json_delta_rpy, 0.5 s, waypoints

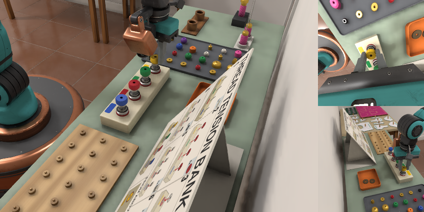R 596 271 82, 0 0 -100, 98 21 0, 28. Camera 1079 -226 536, -50 54 -68, 72 70 2

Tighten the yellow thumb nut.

{"arm": {"position": {"x": -0.2, "y": -0.1, "z": -0.4}, "rotation": {"roll": -0.1, "pitch": 0.0, "yaw": -25.2}, "grip": 0.20}}
